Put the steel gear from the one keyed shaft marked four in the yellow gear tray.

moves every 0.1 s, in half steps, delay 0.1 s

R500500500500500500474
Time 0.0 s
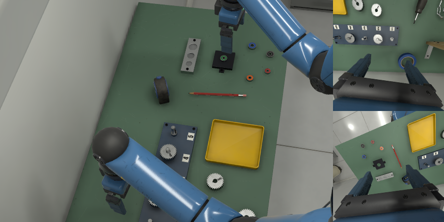C559 R517774469500600500464500407094e568740413 L450783363500600500464500407094e514735316

R494504490500502500500
R482510474500506500500
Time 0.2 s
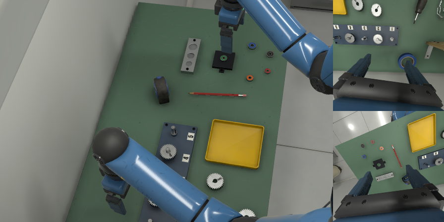C559 R517775469500600500464500407094e568740413 L450783363500600500464500407094e514735316

R466520457500510500500
R453530440500512500500
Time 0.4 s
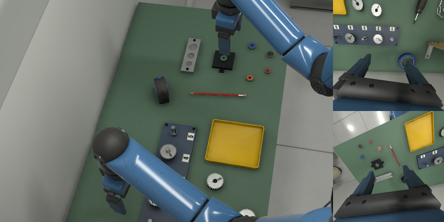C559 R515776467500600500462500407078e568741411 L450783363500600500464500407094e514735316

R447536430500512500500
R445536425499514502500
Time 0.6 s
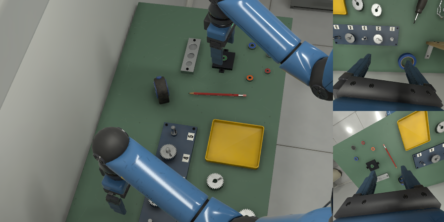C559 R509780459501600500457500410068e567741409 L450783363500600500464500407094e514735316

R443536424499514502500
R442536426500514500500
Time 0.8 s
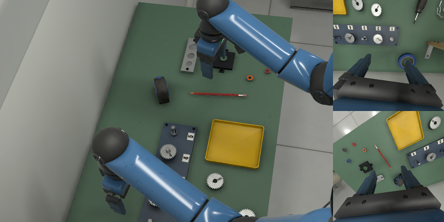C559 R502784450500600500452500412068e567741406 L450783363500600500464500407094e514735316

R444536427500514500500
R444536427499512502500
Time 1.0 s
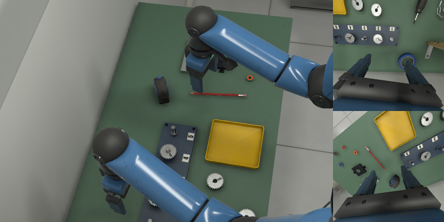C559 R496788442501600500447501415068e565741404 L450783363500600500464500407094e514735316

R442536426499512502500
R442536426499514502500
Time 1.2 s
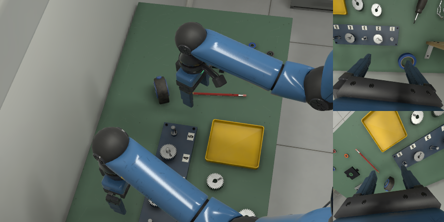C559 R490793434501600500443501418068e563741403 L450783363500600500464500407094e514735316

R443538429499514502500
R445538429499514502500
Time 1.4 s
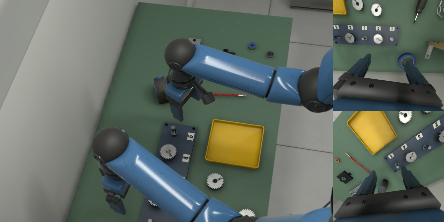C559 R483797426501600500439501421068e560740401 L450783363500600500464500407094e514735316

R447540433499514502500
R450546437499514502500
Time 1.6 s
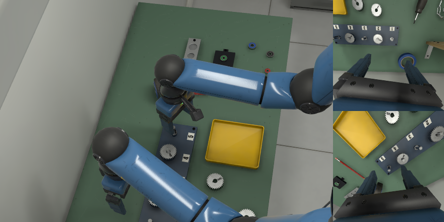C559 R479800420501600500436501423068e556739400 L450783363500600500464500407094e514735316

R461546450499512502500
R476540469499510502500
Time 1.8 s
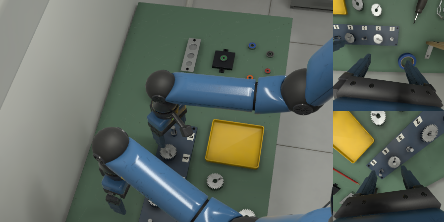C559 R472807411501600500431501428068e551737399 L450783363500600500464500407094e514735316

R489526487499506502500
R495510497
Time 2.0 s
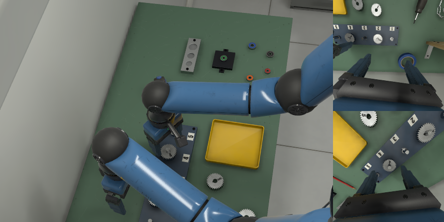C559 R470811409501600500428500430068e548736398 L450783363500600500464500407094e514735316

hold
hold
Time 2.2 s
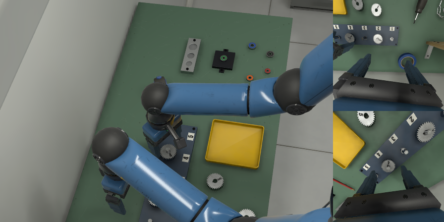C559 R469812409500600500428500430068e547736398 L450783363500600500464500407094e514735316

R503502499
R503516499
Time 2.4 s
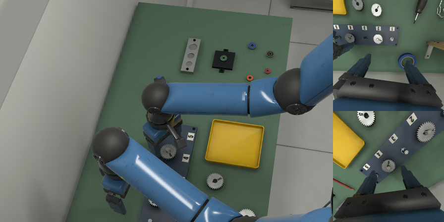C559 R469812409500600500428500430068e547736398 L450783363500600500464500407094e514735316

R503532499
R500538500
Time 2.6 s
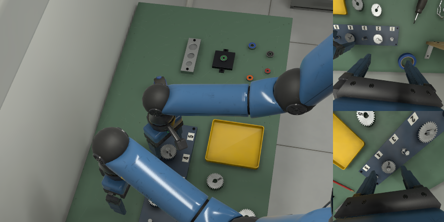C559 R470814409500600500428500430068e547736398 L450783363500600500464500407094e514735316

R500538500
R500534500
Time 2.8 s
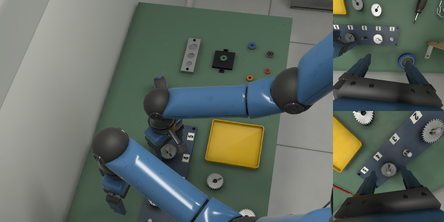C559 R470818408500600500428500430068e545735398 L450783363500600500464500407094e514735316

R500528500500500500460
R500518500500500500460
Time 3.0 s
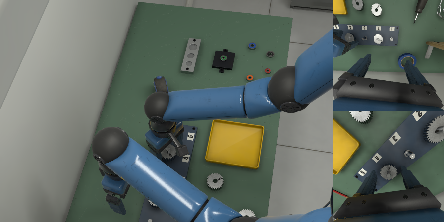C559 R470822409500600500428500430068e544734398 L450783363500600500464500407094e514735316

R500506500500500500460
hold
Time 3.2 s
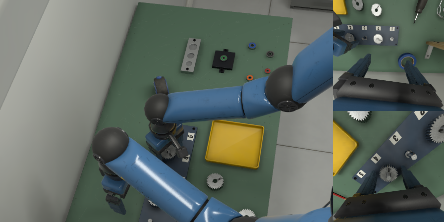C559 R470824409500600500428500430068e542733399 L450783363500600500464500407094e514735316

R500500500500500500460
R500500500500500500460
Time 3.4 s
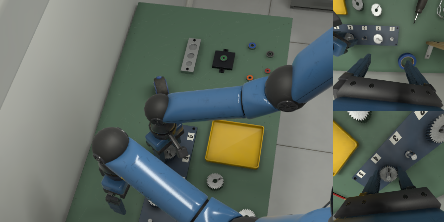C559 R470824408500600500428500430047e542733399 L450783363500600500464500407094e514735316

R502500501500500500490
R502500501500500500490
R502500501500500500490
hold
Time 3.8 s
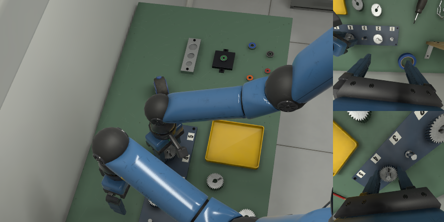C559 R470824408500600500428500430047e542733399 L450783363500600500464500407094e514735316

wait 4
R502482501
R502462501
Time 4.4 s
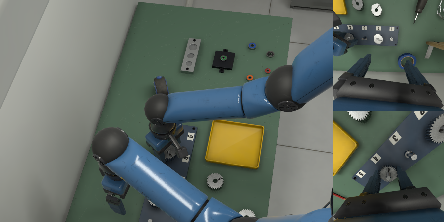C559 R470824408500600500428500430047e542733399 L450783363500600500464500407094e514735316

R502444501
R504436500
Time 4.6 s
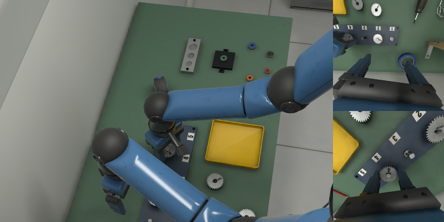C559 R470820408500600499428500430047e544734398 L450783363500600500464500407094e514735316

R523440503
R545454506
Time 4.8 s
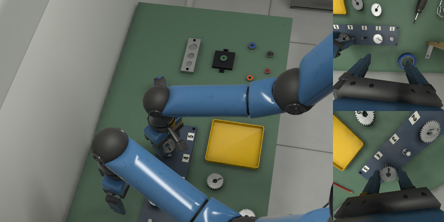C559 R470813409500600500428500430047e547736398 L450783363500600500464500407094e514735316

R569478510
R587498515
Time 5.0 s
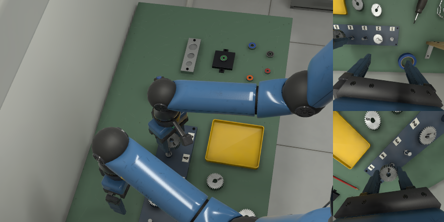C559 R473809409500600500428500430047e553738398 L450783363500600500464500407094e514735316

R594508514
R594510514
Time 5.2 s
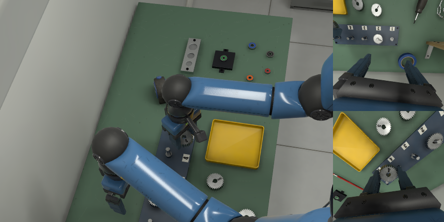C559 R484808411500600500428500430047e563741397 L450783363500600500464500407094e514735316

R596512515
R594516514
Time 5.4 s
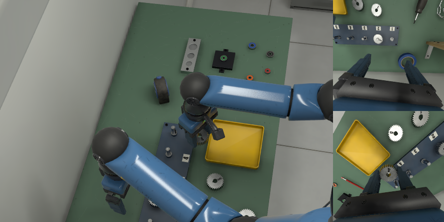C559 R495809412500600499428500430047e573744395 L450783363500600500464500407094e514735316

R586526512
R573536512
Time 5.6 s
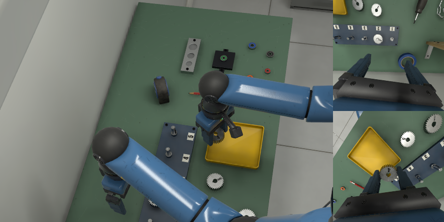C559 R506811414500600499428499430047e582744393 L450783363500600500464500407094e514735316

R546542507
R521538502
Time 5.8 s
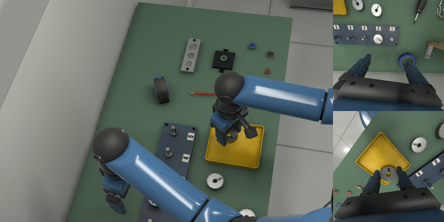C559 R514815415500600499428500430047e589744391 L450783363500600500464500407094e514735316

R506522501
hold
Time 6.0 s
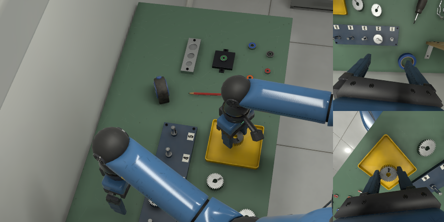C559 R517819415500600500428500430047e591744391 L451783363500600500464500407094e514735316

hold
hold
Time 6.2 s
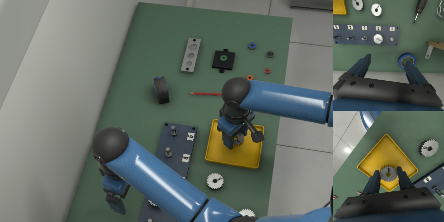C559 R517820416500600500428500430047e591744391 L450783363500600500464500407094e514735316

hold
hold
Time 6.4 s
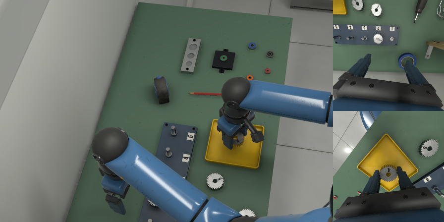C559 R517820415500600500428500430047e591744391 L450783363500600500464500407094e514735316

R500514500
R500528500
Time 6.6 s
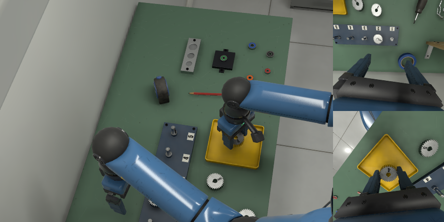C559 R517820415500600500428500430047e591744391 L450783363500600500464500407094e514735316

R500530500
R500526500
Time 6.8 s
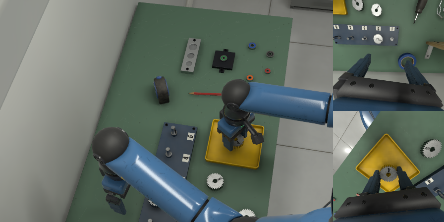C559 R517824415500600500428500430047e590744391 L450783363500600500464500407094e514735316

R500522500
R500516500502500501519
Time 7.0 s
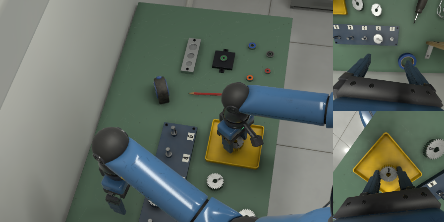C559 R517827416500600500428500430047e589744391 L450783363500600500464500407094e514735316

hold
hold
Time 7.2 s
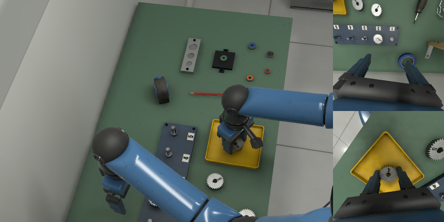C559 R517829416500600500428500430047e588744392 L450783363500600500464500407094e514735316

hold
hold
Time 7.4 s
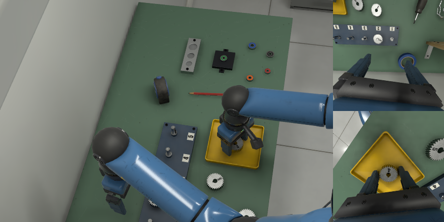C559 R517829416500600500428500430057e588744392 L450783363500600500464500407094e514735316

hold
hold
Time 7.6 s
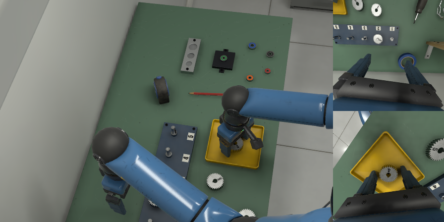C559 R517829416500600500428500430066e589744392 L450783363500600500464500407094e514735316

hold
R500474500500500500504
R500446500500500500528
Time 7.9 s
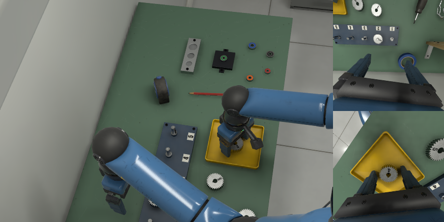C559 R517828416500600500428500430066e589744392 L450783363500600500464500407094e514735316

R500422500
R501408498
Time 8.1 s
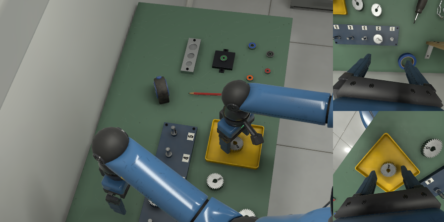C559 R517823416500600500428500430068e590744391 L450783363500600500464500407094e514735316

R501416498
R500434500
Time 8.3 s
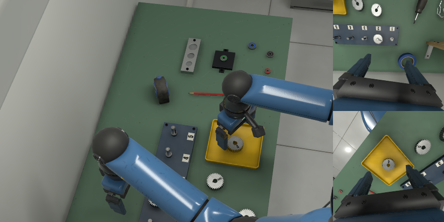C559 R517811415500600500428500430094e592744390 L450783363500600500464500407094e514735316

R500464500
hold
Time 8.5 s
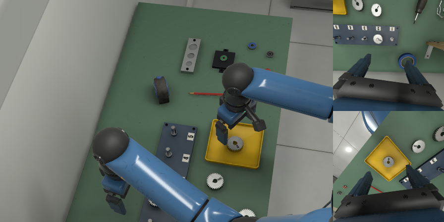C559 R517804415499600500428500430094e593744390 L450783363500600500464500407094e514735316

hold
hold
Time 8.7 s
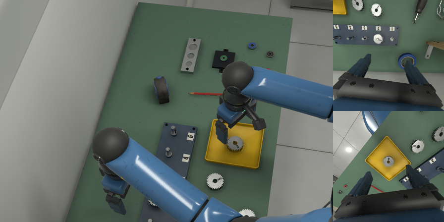C559 R517804415500600500428500430094e593744390 L450783363500600500464500407094e514735316

R502498501
hold
hold
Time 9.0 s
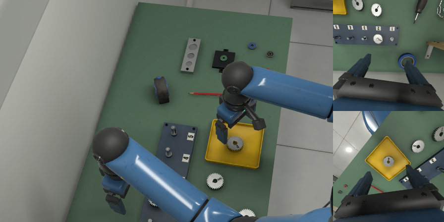C559 R517804416500600500428500430094e593744390 L450783363500600500464500407094e514735316

hold
hold
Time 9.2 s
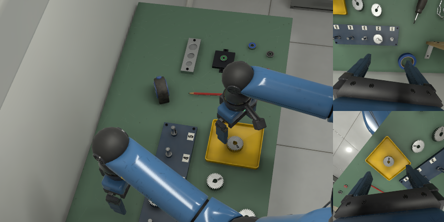C559 R517804416500600500428500430094e593744390 L450783363500600500464500407094e514735316

hold
hold
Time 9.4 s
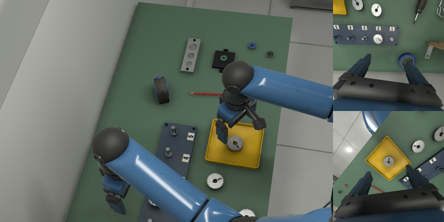C559 R517804416500600500428500430094e593744390 L450783363500600500464500407094e514735316

hold
hold
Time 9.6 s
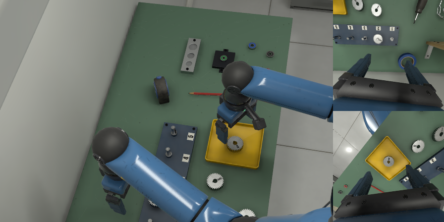C559 R517804416500600500428500430094e593744390 L450783363500600500464500407094e514735316

hold
hold
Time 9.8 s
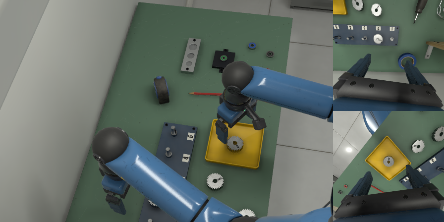C559 R517804416500600500428500430094e593744390 L450783363500600500464500407094e514735316

done
